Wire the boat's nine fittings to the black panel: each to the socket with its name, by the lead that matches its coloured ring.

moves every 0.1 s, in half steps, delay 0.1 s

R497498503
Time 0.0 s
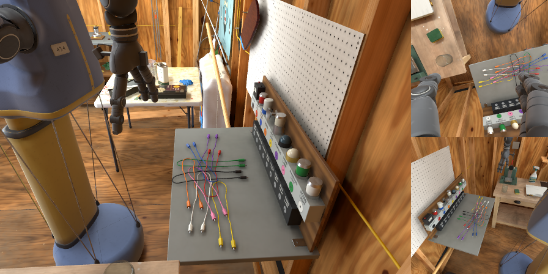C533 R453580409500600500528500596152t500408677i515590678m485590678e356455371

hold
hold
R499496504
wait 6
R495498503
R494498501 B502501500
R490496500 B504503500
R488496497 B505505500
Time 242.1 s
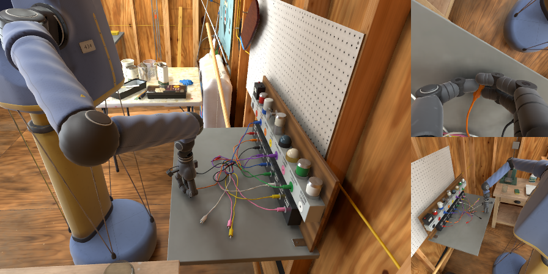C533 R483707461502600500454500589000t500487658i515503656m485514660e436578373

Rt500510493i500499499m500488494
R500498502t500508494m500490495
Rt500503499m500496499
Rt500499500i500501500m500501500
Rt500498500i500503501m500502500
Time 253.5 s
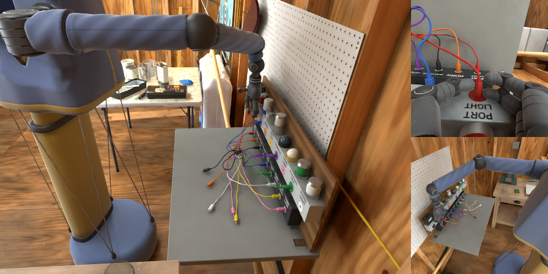C533 R565665560503600500494500600018t500479659i515520660m485519660e494547483

R490474500t500501500
R483458494500494500500m500500501
R463456473500470500500m500498500
R444464448500446500500m500497500
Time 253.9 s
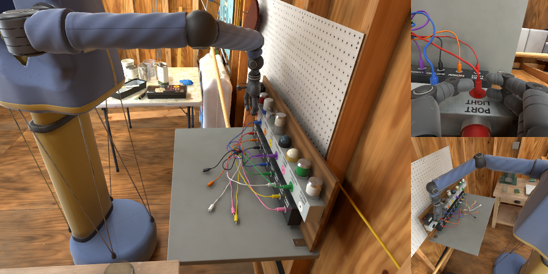C533 R564660560504600500492500600021t500478659i515521660m485523660e493543480

R434480431500430500500e487454405
R430494424500420500500e483454406
R430502424502416500500e480460409
R431510426502416500500t500499500i500501500m500501500
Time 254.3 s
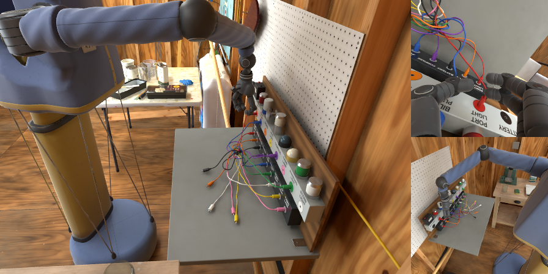C533 R551656546504600502445501584020t500478659i515521660m485521660e491532461

R434518429500418500500
R435526433500418502500
R437532436500418502500e481478450
R439540436500418500500
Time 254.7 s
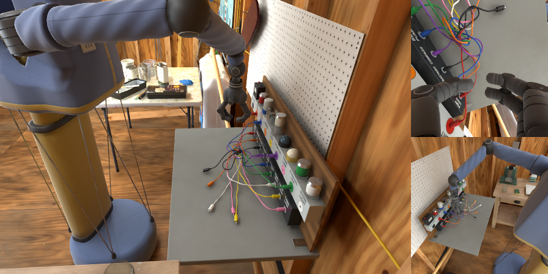C533 R536660530502600504406501535021t500477659i515521660m485521660e486526443

R442548439500418500500
R444554442500418500500
R445560444500418500500
R445560444500418500500e492502480
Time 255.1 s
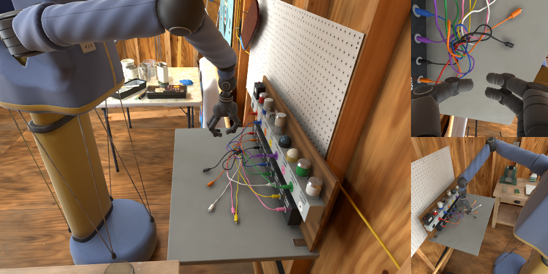C533 R523671516499600504404500473022t500477659i515521660m485522660e482523434

R445560444500418500500e495502486
R445560444500418500500e494512480
R447558446500422500500e490544456
R454550450500430500500e484572439
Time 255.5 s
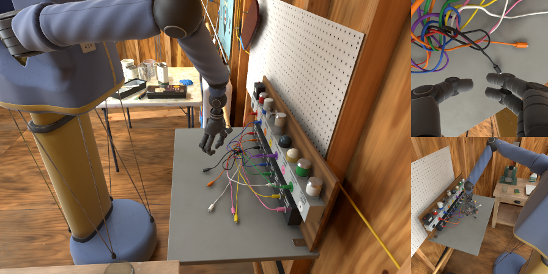C533 R511685503496600503438500422022t500477659i515521660m485522660e481524430

R466538461500448500500e481570440
R477524476500466500500e484556455
R488510491498482500500m500499500e492534480
Re499512496
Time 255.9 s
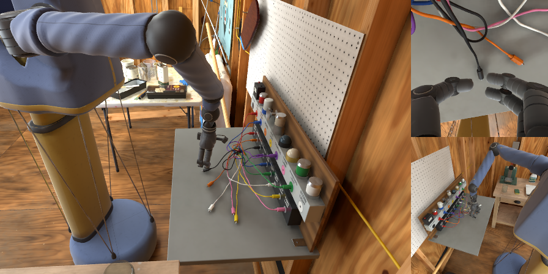C533 R504694494495600502475500403022t500477659i515521660m485522660e477537418

R499498504
hold
hold
hold
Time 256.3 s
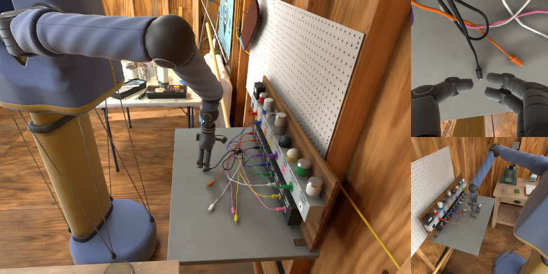C533 R503694494495600501477500403021t500477659i515521660m485521660e477538417

R498498500
hold
hold
hold
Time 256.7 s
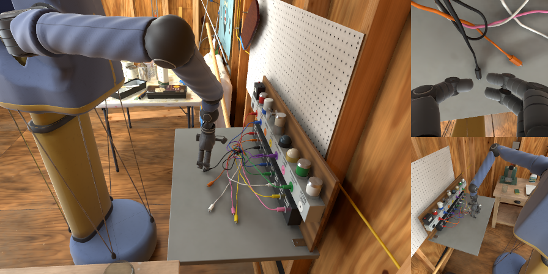C533 R503695494495600501477500403021t500477659i515521660m485521660e477538417

R501506502498494489500e493522484
R503514503497486477500e486544470
R505524503496480466500
R505528505495478460500
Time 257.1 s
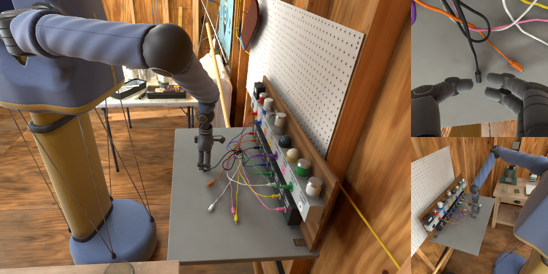C533 R504697494506600500484501401021t500477659i515521660m485521660e475542414

R507528506496484464500e472586454
R505526503497490477500e463602440
R504526499499494487500e475568465
R506522501
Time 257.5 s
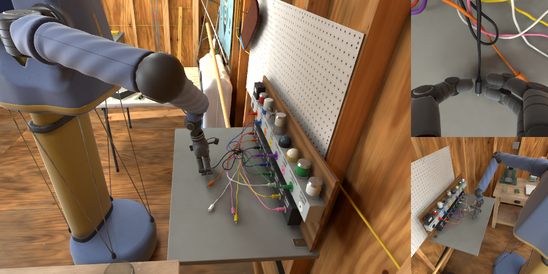C533 R506704494527596499496500400021t500477659i515521660m485521660e471557407

R501514504
hold
R499498504
hold
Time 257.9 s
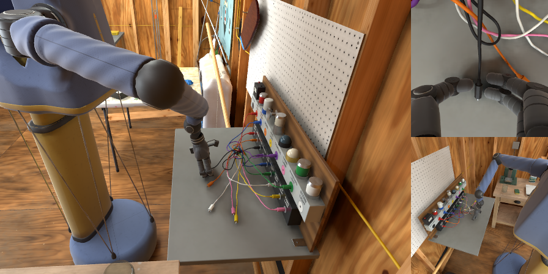C533 R507706494528596499496500400021t500477659i515521660m485521660e470561407

Rt500504500i500496500m500496500
R497498503t500505500i500495500m500495500
Ri500495500m500495500
Rt500504500i500495500m500495500
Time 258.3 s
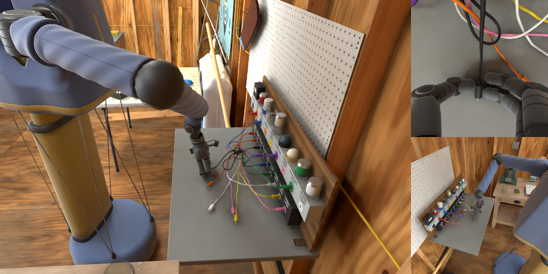C533 R507706494528596499496500400014t500481659i515518660m485517660e470561407

R499498504t500500499i500495500m500499500
Rt500498500i500495500m500501500
Ri500495500m500501500
Rt500499500i500495500
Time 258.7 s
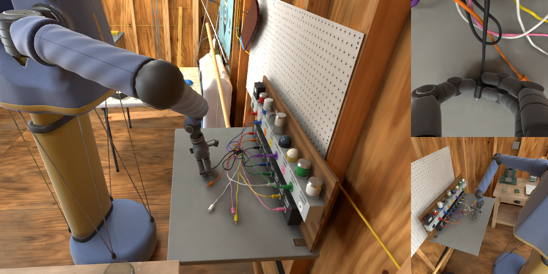C533 R507706494528596499496500400011t500481659i515513660m485516660e470561407

Ri500494500
Rt500505498i500497498m500497499
Rt500513493i500492494m500491495
Rt500520489i500487491m500485492
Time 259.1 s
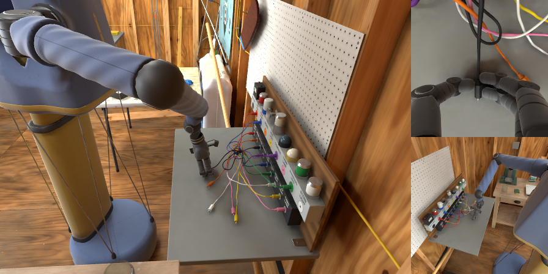C533 R507706494528596499496500400009t500481659i515509661m485516660e470561407

Rt500520488i500485490m500484491
Rt500516491i500487493m500486494
Rt500513493i500489494m500489495
hold
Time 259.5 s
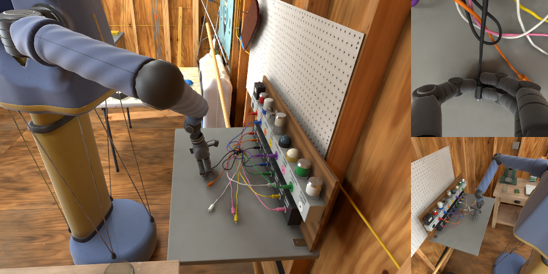C533 R507706494528596499496500400006t500484658i515510660m485515660e470561407

Rm500488494
hold
R499496504
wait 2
R497498503
hold
R498488501
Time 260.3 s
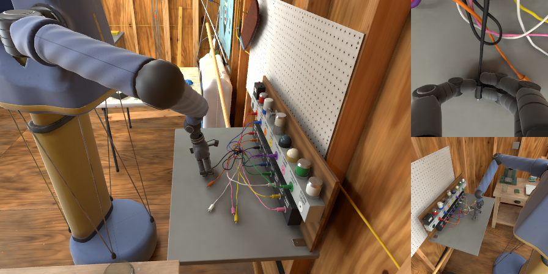C533 R507706494528596499496500400006t500483658i515510660m485515660e470561407

R500470502
R490456516499508504500
R472450541500522510500
R455454568503534515500t500515492i500488493m500487494
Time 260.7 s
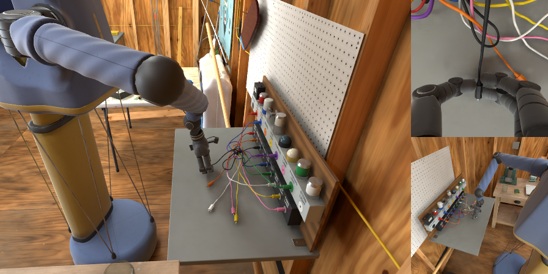C533 R506701496527596499494500400006t500483658i515510660m485515660e471558408

R445462586504544519500t500517490i500486492m500486493e541498571
R439472595505550524500t500518489i500485491m500484492e541504578
R436474596507552524500t500519488i500484490m500483491
R440472597510552521500
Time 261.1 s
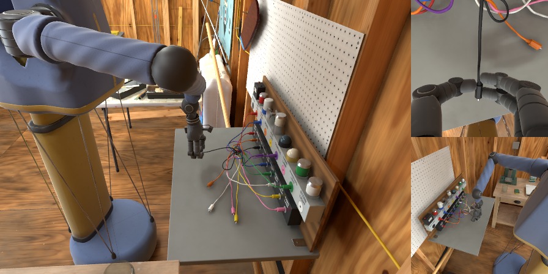C533 R495693512513599496463501407006t500484658i515510660m485515660e479556422

R452470600512554519500
R474466603510556517500
R498464606508558510500
R520462605507556506500
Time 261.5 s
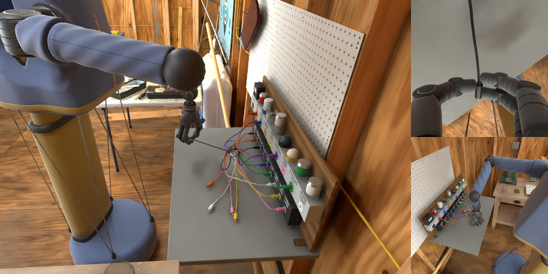C533 R485687534499600501429500430006t500484658i515510660m485514660e484561434

R539462604503554503500e525478576
R551462598501550502500e528452591
R555460597500550500500e523464587
R561462590500554500500e515490575
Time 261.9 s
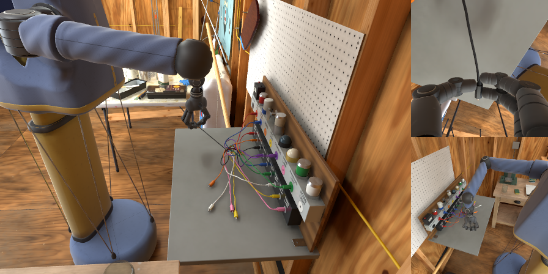C533 R493679556498600505406499465006t500484658i515510660m485514660e490557452

R567464583500560500500e512482573
R578468572500570498500
R589474558500578498500e505486557
R594480538502582499500e503496540
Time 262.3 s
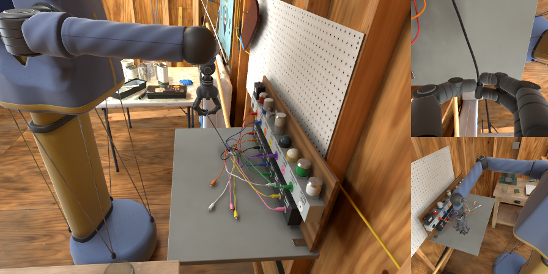C533 R508671574500600505401499511006t500484658i515510660m485514660e493553469

R595484522502584499500e501510529
R596490512500584498500e500512533
R596490512501584496500e502490544
R594492512501584496500e501494548
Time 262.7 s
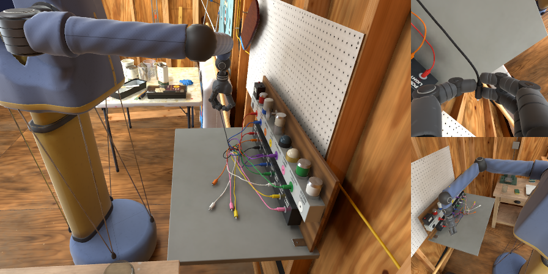C533 R530668580503600505426499567006t500484658i515509660m485514660e493553478

R590492511501584496500e502490554
R578490510499574496500e499490557
R559490512499556496500e498502551
R547492509499536496500
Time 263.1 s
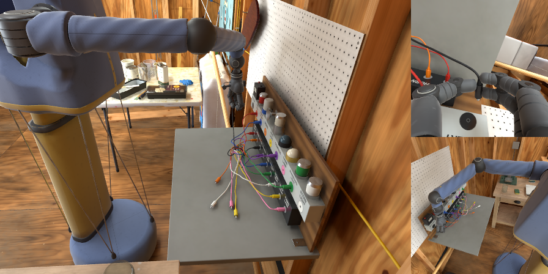C533 R549667582507600502478500598006t500484658i515509660m485514660e493551490

R540502503
R531502501500502498500
R515500497
hold
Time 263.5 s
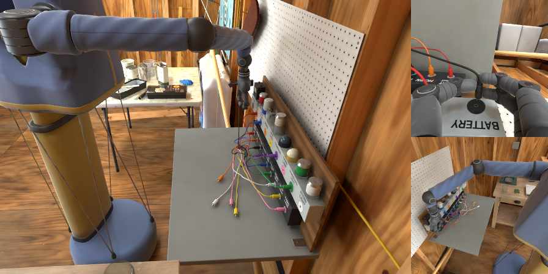C533 R559666583508600501494500600006t500484658i515509660m485514660e493552497

hold
hold
hold
R506498499499502504500
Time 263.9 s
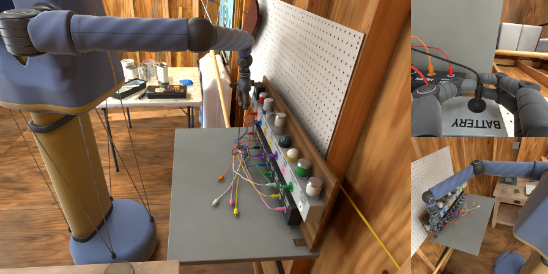C533 R559666583509600501494500600006t500484658i515509660m485514660e493552496

R515496499498504508500e498492543
R518496502e496486542
R520494503500502502500e498492534
R518496500e497500528
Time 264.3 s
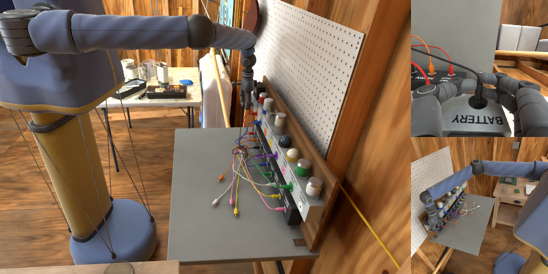C533 R562666583505600500495500600006t500484658i515509660m485514660e492550502

R518496500
R515498499
R508498500
hold
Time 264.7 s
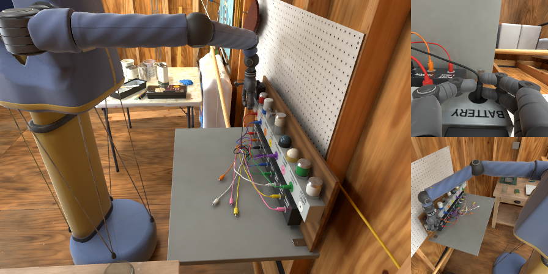C533 R564666583505600500496500600006t500484658i515509660m485514660e492550505

hold
R504496499t500517490i500486492m500485492
R500496500t500509495i500496496m500493496
Rt500499499i500506499m500502499
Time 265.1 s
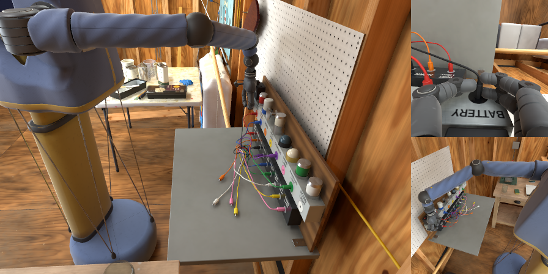C533 R564666583505600500496500600006t500484658i515510660m485514660e492550504

Rt500495501i500510500m500506500
R500496500t500495501i500511500m500506500
R498496500t500495501i500507501m500506500
Rt500498500
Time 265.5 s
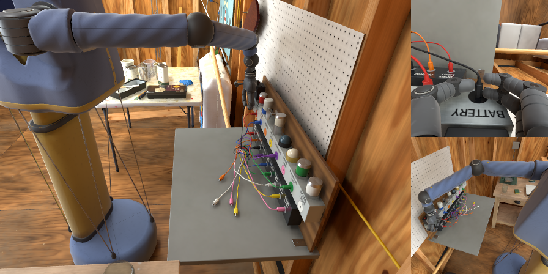C533 R565666583505600500496500600015t500480658i515518660m485517659e492549504

R499492498m500504501
R492474498t500501500
R483456492500494500500
R467456467500468500500i500499500m500499500
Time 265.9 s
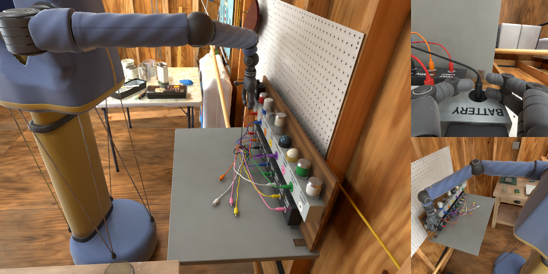C533 R564664583505600500496500600021t500478659i515521660m485522660e492548504

R450466443500440500500m500498500
R443480427500426500500e502452402
R441492420500418500500e498452405
R441498420500416500500m500499500e493456406
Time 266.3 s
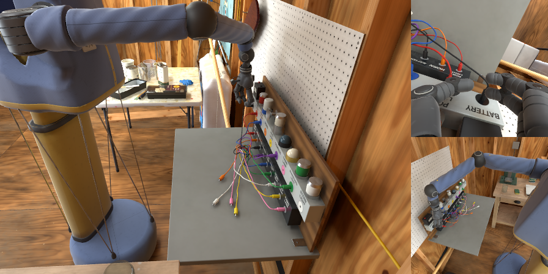C533 R555657573505600501459501591020t500478659i515520660m485521660e493537486

R440498422500416502500e490458411
R440500422500416502500e486458419
R442500423500414502500e483458422
R445502421500416502500e483460434
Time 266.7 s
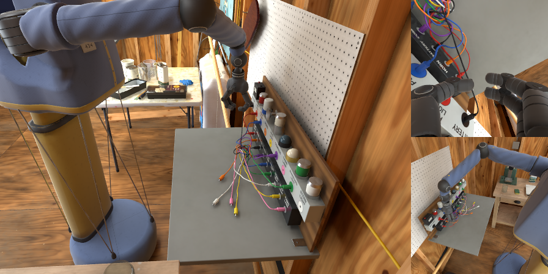C533 R543657556504600504413501549019t500478659i515520660m485520660e491526466

R448506422500416500500e481460440
R454512424500416500500e482468446
R460516425500416502500t500499500i500501500m500501500e482470455
R464522428500416502500e484474463
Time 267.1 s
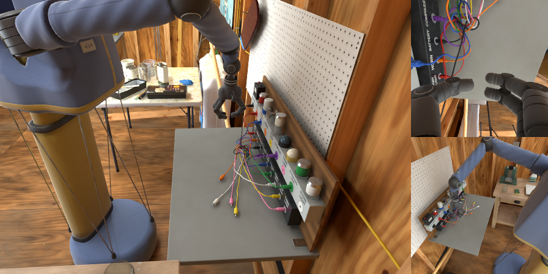C533 R531659538501600505401501486019t500478659i515520660m485520660e486517452

R470526427500416500500e486478470
R474532426500416500500e489482477
R480538426500418500500e491484486
R484544426500418500500
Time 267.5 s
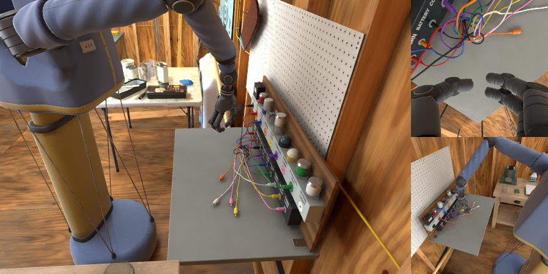C533 R525665521497600504429501429021t500478659i515521660m485521660e483511445

R488548427500416500500
R492552428500416498500
R494554429499416498500
R496554429499418498500e507506516
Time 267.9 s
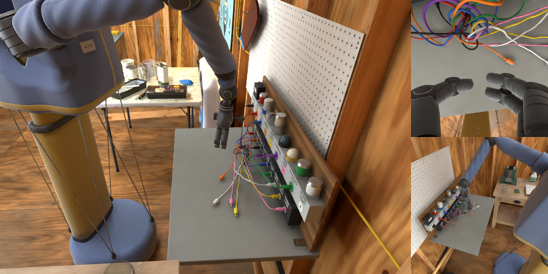C533 R522676504495600502485501401021t500477659i515521660m485521660e482510443

R496552431500420498500e506522499
R495548433500424500500e501542467
R497546436500428500500e499554452
R497538450499444498500e497546458
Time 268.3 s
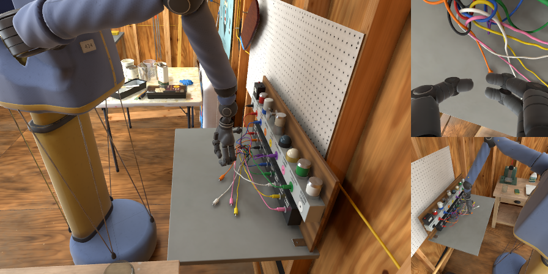C533 R522688489495600498545501411021t500477659i515521660m485521660e483513442

R498524467499462498500e498532473
R497510487498480500500e501522488
R499500498e501510496
hold
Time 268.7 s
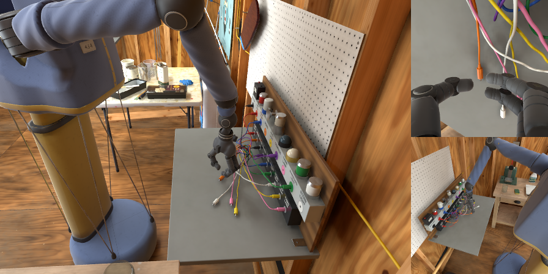C533 R521695480496600497570501429021t500477659i515521660m485521660e482520435

R497498503500500500500
R500498502
R503510505502494499500e500528484
R506522510503490495500e497548469
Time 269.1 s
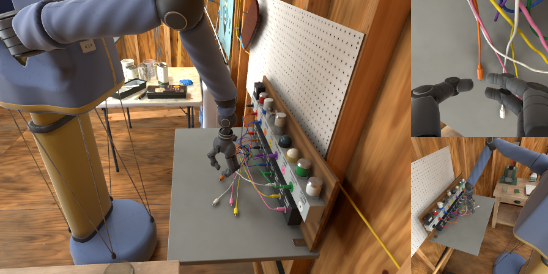C533 R521695480496600497570501429021t500477659i515521660m485521660e482520435

R507530512503488495500e498560467
R510532511505488495500e496560466
R506530510505490495500e497550477
R500528508503494497500e500538490
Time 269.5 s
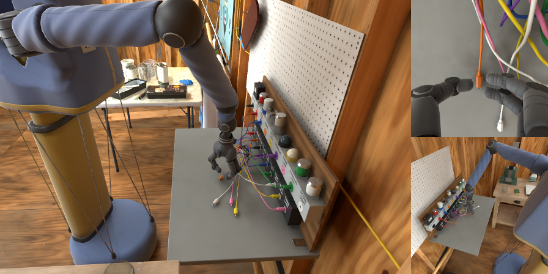C533 R523701482499600499576501435021t500477659i515521660m485521660e481531428

R501522504
R500522502
R500512502
hold
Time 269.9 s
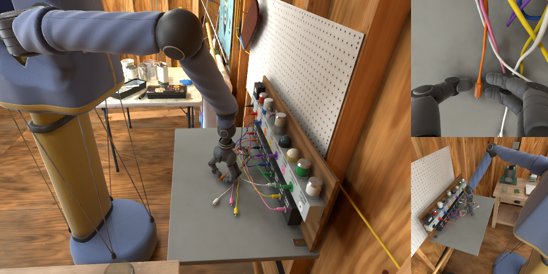C533 R524707483500600501578501438021t500477659i515521660m485521660e482537428

Ri500501501
hold
Rt500503500i500498501m500498501
R496502501t500505500i500496500m500496501
Ri500495500
